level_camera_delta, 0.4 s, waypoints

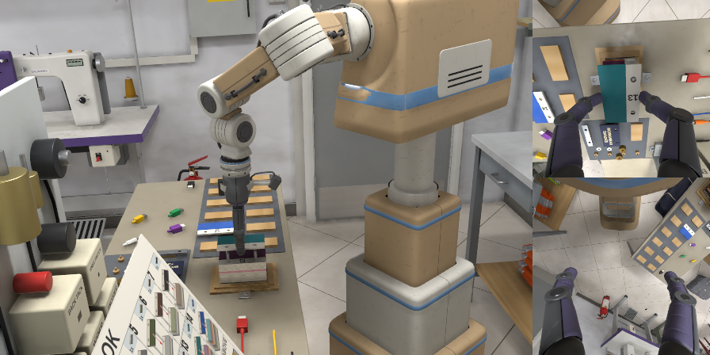R 154 96 1488, 0 100 0, -79 0 -61, 126, tips 0 -74 146, 0 74 147. L -81 529 970, -1 100 -1, 3 -1 -100, 50, tips 0 33 146, 0 -33 146. Base. Camera 623, -2 38 93, 100 6 0

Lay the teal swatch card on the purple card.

R500500500 L500522500500500500485t500483496i500525494 B500500500
